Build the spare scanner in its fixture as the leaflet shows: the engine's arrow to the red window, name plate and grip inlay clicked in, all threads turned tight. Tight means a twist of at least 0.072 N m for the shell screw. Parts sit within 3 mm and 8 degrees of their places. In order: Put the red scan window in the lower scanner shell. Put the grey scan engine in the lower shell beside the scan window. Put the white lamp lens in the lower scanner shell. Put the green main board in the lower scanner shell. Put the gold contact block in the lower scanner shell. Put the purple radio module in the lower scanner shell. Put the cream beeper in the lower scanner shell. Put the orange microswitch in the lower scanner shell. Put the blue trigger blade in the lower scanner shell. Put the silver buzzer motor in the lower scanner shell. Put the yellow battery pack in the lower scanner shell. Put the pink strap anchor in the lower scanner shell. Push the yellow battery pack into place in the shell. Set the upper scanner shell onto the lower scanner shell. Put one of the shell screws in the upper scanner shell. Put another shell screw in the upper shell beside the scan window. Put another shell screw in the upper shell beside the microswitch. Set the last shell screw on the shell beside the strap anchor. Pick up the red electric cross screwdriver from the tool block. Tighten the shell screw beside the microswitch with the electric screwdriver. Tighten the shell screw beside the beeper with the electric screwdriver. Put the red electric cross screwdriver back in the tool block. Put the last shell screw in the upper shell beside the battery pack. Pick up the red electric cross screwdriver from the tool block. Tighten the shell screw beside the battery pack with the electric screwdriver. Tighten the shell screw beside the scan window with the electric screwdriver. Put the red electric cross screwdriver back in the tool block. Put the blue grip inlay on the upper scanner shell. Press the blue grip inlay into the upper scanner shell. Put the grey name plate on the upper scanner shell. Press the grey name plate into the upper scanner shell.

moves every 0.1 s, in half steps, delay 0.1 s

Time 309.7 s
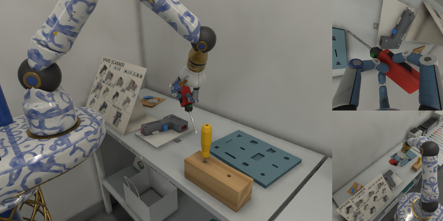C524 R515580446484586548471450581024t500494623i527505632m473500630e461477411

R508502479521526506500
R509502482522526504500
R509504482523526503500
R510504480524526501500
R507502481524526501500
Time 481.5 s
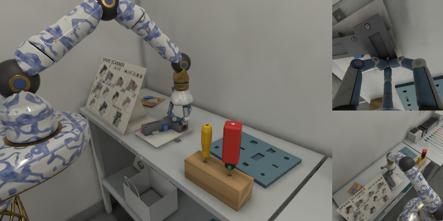C524 R511612462500600500597500477009t500489634i512506634m489507634e453496443

Rt500499500
hold
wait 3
R501502498
R504504497
R503506499
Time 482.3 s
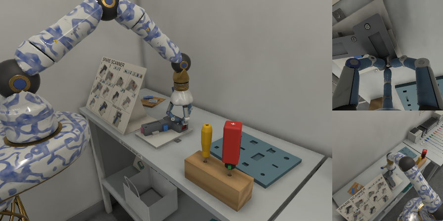C524 R511612462500600500597500477016t500484633i514508633m486508633e453497443

hold
R498502499
hold
R501502498
hold
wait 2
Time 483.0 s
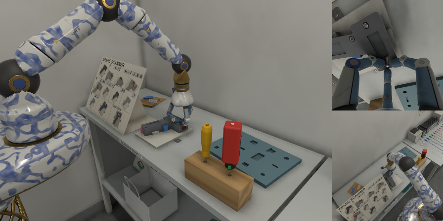C524 R512613461500600500597500477016t500484633i514508633m486508632e453497443

hold
Rt500503500i497499500m502499500
Rt500505500i496498500m504498500
Ri496498500
Rt500505500i496497500m504498500
Rt500504500i496497500m504498500
Rt500505500i496497500m504498500
Rt500505500i495498500m504497500
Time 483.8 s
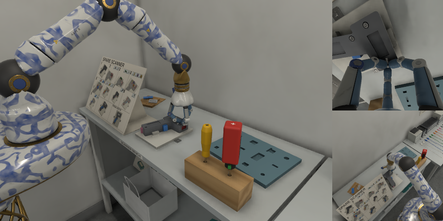C524 R512613461500600500597500477005t500491633i510505633m490506632e453497443

Ri495498500m504497500
Rt500501499i498499499m502499499
Rt500504497i495497496m505497496
Rt500505497i494497495m506497495
R501500498t500505498i494497496m506497496
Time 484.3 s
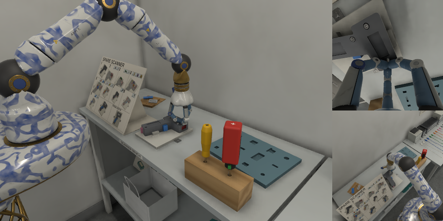C524 R512613461500600500597500477000t500493632i507504633m493504633e453497443

R501494498m505497497
R500490500
R499488502
R500488500
R500488500i496497497
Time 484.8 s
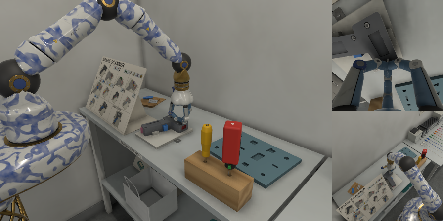C524 R512611461500600500597500477000t500496631i505503632m495504632e452496442

R500492500
hold
hold
hold
hold
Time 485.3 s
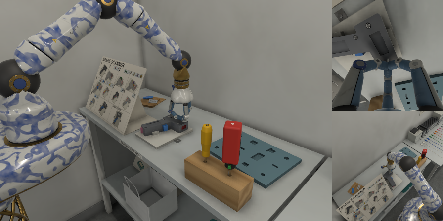C524 R512610461500600500597500477000t500495632i506503632m495504632e452495442

R499504502
R496508503i496495496
R496508503
R499506502
R500504500t500502499i496496497m502498498
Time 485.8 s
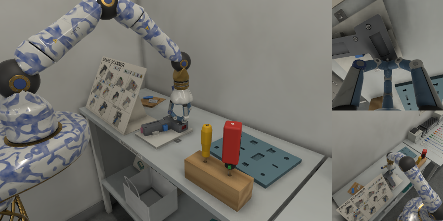C524 R511611462500600500597500477000t500495632i506503633m495504632e452496443

hold
hold
Ri496496496
hold
hold
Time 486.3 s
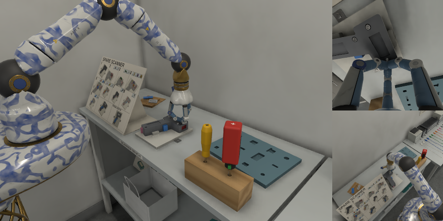C524 R511612462500600500597500477000t500495632i507503633m494504633e452496443

Rt500501499i497498498m501499499
Rt500501500i499500500m501500500
Rt500499500i501500500m499501500
Rt500498500i501501500m499501500
Rt500497499i502501499m498501499
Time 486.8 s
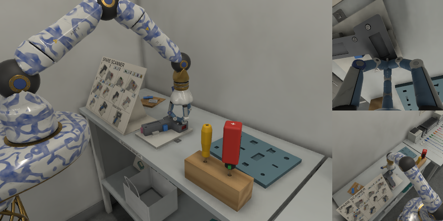C524 R511612462500600500597500477000t500494633i508503633m493504634e452496443

Rt500497499i502501499m497502499
Rt500491500i507504500m493504499
Ri505504500m494503500
Rt500495500m496502500
Rt500499500
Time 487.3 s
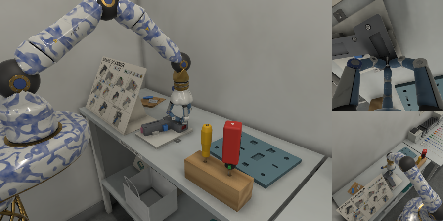C524 R511612462500600500597500477013t500485632i513507633m488507632e452496443

hold
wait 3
R500502500
R501504498
R501504498
R500504500
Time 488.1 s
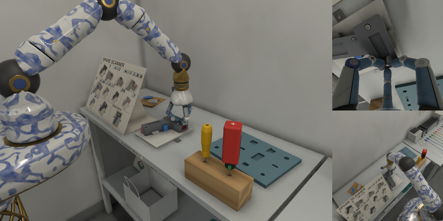C524 R511612462500600500597500477016t500484632i514508633m486508632e453497443

hold
hold
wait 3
Rt500505500i496498500m504498500
hold
Rt500505500i496497500m504498500
